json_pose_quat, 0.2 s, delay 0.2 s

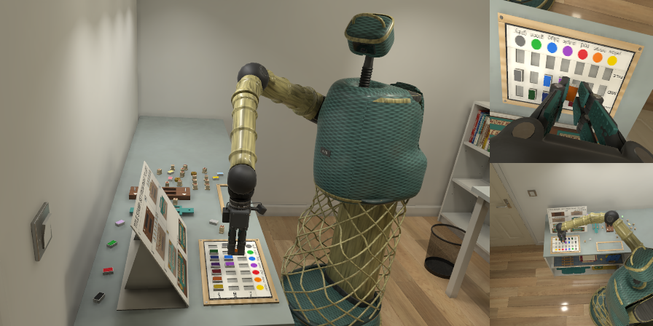R 772 277 95, -1 0 -100, 45 89 -1, 18. Base. Camera 1332 1163 799, -50 -78 -37, -86 50 9
{"arm": {"position": [0.772, 0.277, 0.095], "rotation": [0.005, -0.233, -0.972, 0.003], "gripper": 0.018}, "base": [0.000, 0.000, 0.000]}

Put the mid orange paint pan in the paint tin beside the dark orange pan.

{"arm": {"position": [0.798, 0.317, 0.060], "rotation": [0.001, -0.190, -0.982, -0.002], "gripper": 0.000}, "base": [0.000, 0.000, 0.001]}
